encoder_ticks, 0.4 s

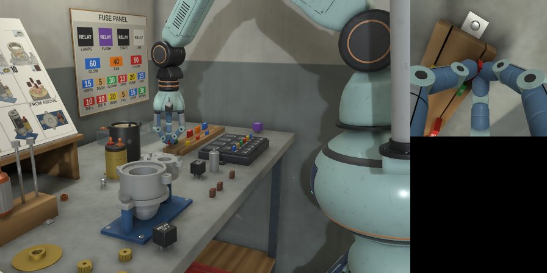R joints 8 41 97 2 35 -11, 508 -79 39, 1 0 -100, 100 1 1, 0, tips 0 -9 144, 5 5 144, -5 5 144. Torso joints 282. Base. Camera -36 836 329, 41 -88 -26, -91 -42 0
2145,2509,3149,2073,2443,1925,0,0,-9,144,5,5,144,-5,5,144,282,0,0,2048

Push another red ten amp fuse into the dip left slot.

2157,2410,3272,2078,2419,1909,44,0,22,120,-30,-17,104,30,-17,104,282,0,0,2048
